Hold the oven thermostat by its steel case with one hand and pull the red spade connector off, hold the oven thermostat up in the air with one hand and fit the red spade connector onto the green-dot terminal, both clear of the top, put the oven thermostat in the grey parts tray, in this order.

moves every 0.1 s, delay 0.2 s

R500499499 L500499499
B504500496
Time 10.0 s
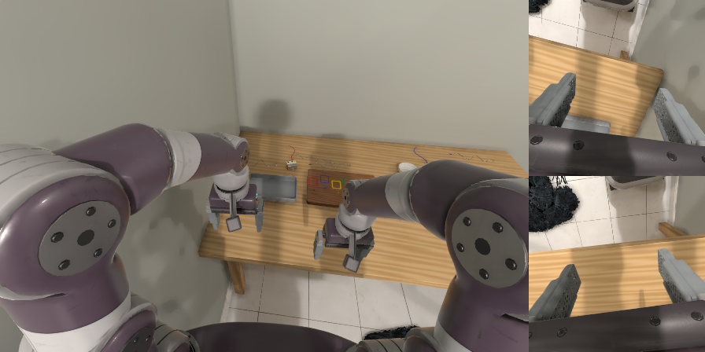C546 R548644318500600500400500507094e549537268 L485625328500600501400500506094e461535272

B514500487
B528500474
B541500462
B550500453
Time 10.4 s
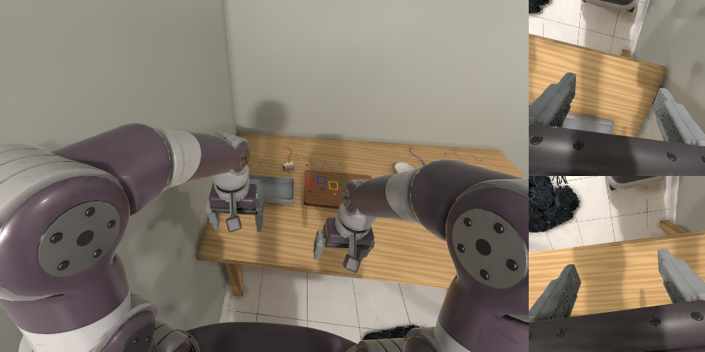C545 R548643319500600501400500507094e550537271 L485625329500600502400500506094e461535275

B557500447
B560499444
B559499446
L501499498 B555499449
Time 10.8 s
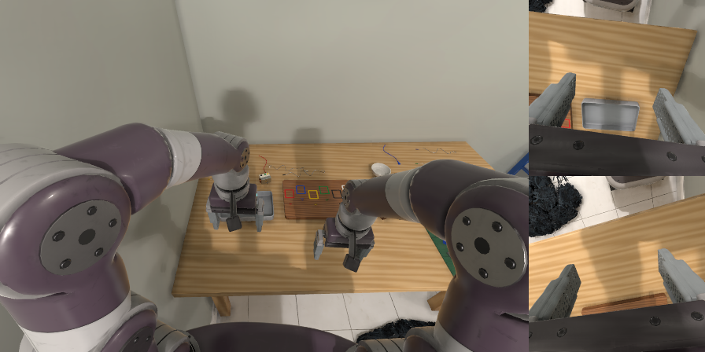C546 R548644317500600500400500507094e550537267 L485625328500600501400500506094e462535272

B547499456
B536500466
B523500478
B510500491
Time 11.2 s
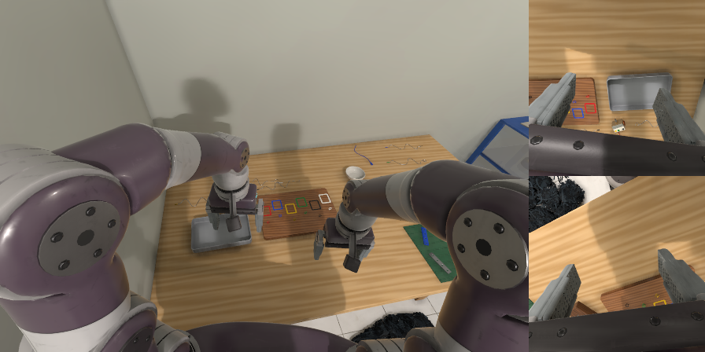C546 R548644316500600500400500507094e549537265 L485626327500600500400500506094e461535270

hold
hold
hold
R500501503
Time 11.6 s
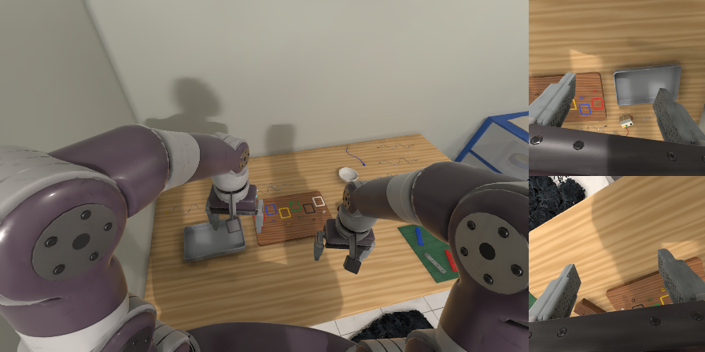C545 R548643317500600500400500507094e550537268 L485625328500600501400500506094e461535272

hold
hold
hold
L496504510500507500477
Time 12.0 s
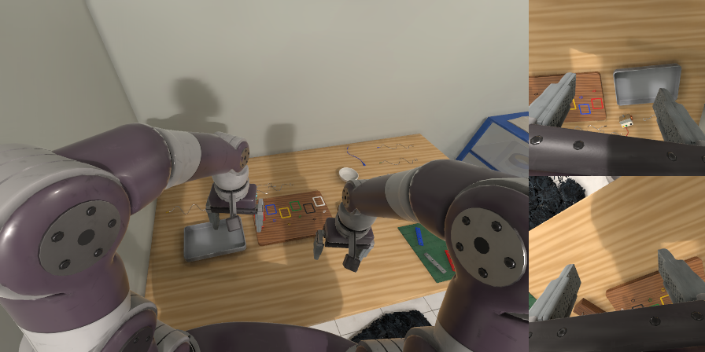C546 R548644318500600500400500507094e549537268 L485625328500600501400500506094e461535272

L492510524500515500500
L489515536500522500500
L487519543501527500500
L486521545501529500500
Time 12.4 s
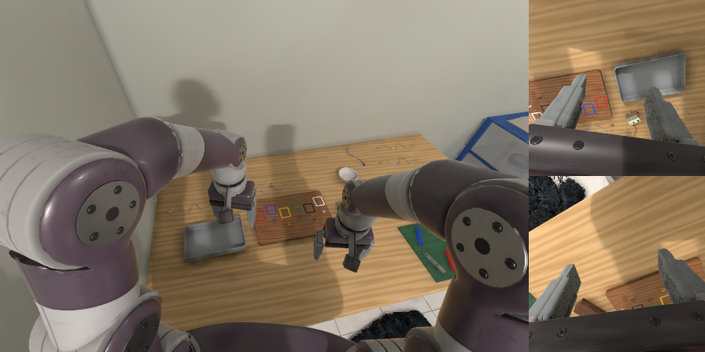C545 R548644318500600500400500507094e549537268 L482629338500600500403500526071e463538281

L486521544501530500500
L486522541501532500500
L487522539501532500500
L488521537502532500500
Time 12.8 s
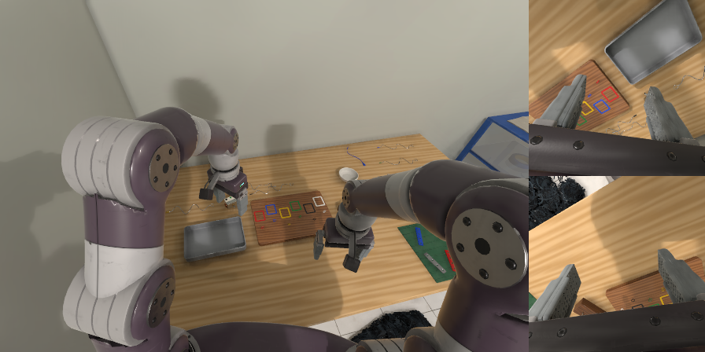C546 R548644318500600500400500507094e549537268 L476639357500600499425501566071e464545300

L488521535502532500500
L489522532502532500500
L491522530502531500500
L491521527501531500500
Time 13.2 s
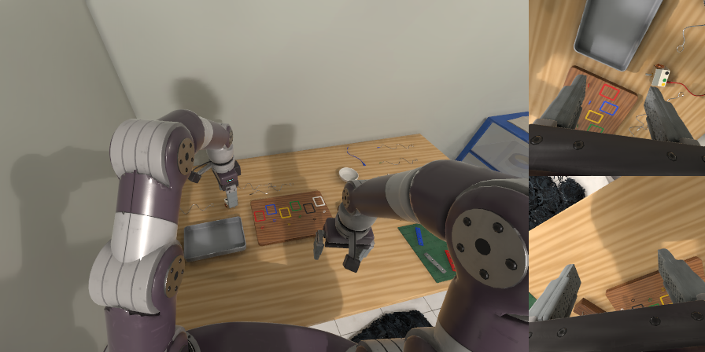C546 R548644317500600500400500507094e550537267 L471648372500600499465501594071e463556314

L492521524501532500500
L493522522501532500500
L493521520502531500500
L494521518502532500500
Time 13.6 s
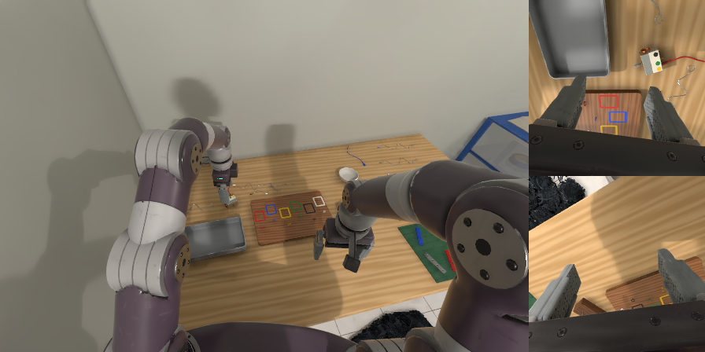C546 R548644317500600500400500507094e550537267 L468658383500600499512501599071e462567324

L495521515501532500500
L496521512501532500500
L497522510501532499500
L497522507501532499500
